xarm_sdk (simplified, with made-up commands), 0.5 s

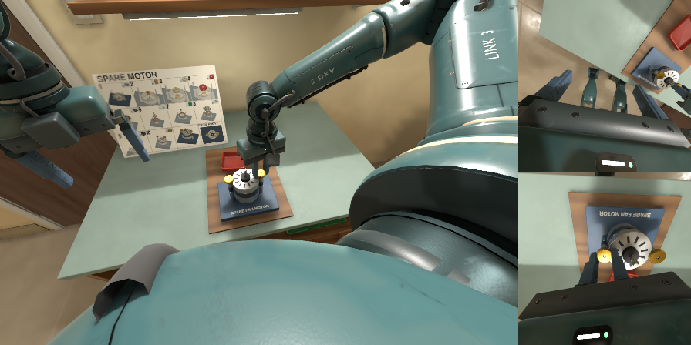R 374 -200 129, 1 0 -100, 3 100 0, 23. L 407 95 281, 0 0 -100, 0 -100 0, 110. Base. Head -29 50. Camera 97 -38 506, 56 -32 -76, -49 -87 0
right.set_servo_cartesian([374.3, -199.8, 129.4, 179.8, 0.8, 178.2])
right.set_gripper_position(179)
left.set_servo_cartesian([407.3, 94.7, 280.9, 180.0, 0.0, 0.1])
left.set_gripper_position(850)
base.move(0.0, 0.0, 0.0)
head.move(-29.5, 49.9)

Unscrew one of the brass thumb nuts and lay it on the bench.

right.set_servo_cartesian([371.7, -200.9, 129.6, 180.6, -0.4, 248.1])
right.set_gripper_position(119)
left.set_servo_cartesian([406.7, 94.7, 280.7, 180.0, -0.1, 0.1])
base.move(-0.1, 0.0, 0.0)
head.move(-29.4, 49.8)
